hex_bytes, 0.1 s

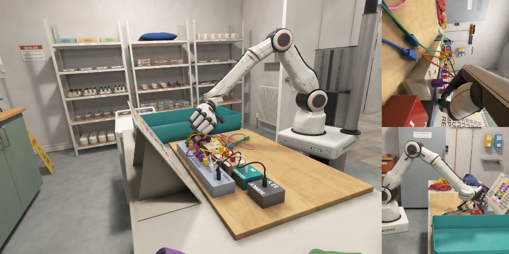R -20 308 820, -69 61 -38, 31 -23 -92, 0, tips 18 53 176, 23 80 179, 9 64 89, -15 61 80, -32 59 73. Base. Camera 388, -2 29 96, 100 6 0

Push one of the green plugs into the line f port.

800800800800800800FF57E67198407D98F484D8007E784F8017E685D80D7CD834800800800
